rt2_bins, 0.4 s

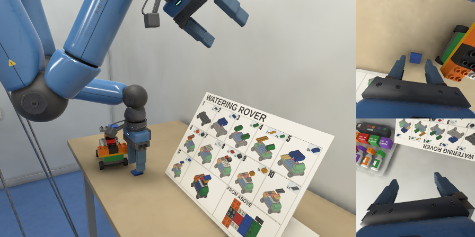R 551 -249 456, 81 -6 -58, -25 86 -44, 94. L 399 -7 37, 0 0 -100, -29 96 0, 52. Base. Camera 293 -762 449, 29 90 -32, 95 -30 3

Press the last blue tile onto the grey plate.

0 128 128 128 128 128 128 0 128 128 114 128 128 128 115 128 128 128
